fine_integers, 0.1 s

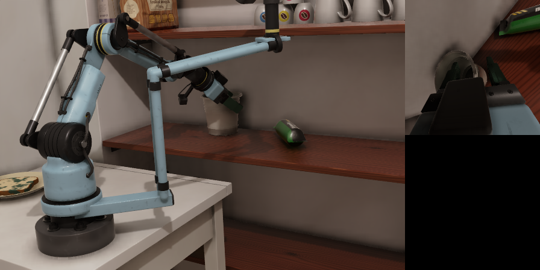R 455 -472 105, 37 -71 -59, -91 -15 -39, 64. Camera -1015 -71 380, 95 -20 -24, -21 -97 -6
45546,-47158,10501,18094,-18591,12537,6400

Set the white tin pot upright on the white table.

45515,-47063,10500,18093,-18589,12544,2400
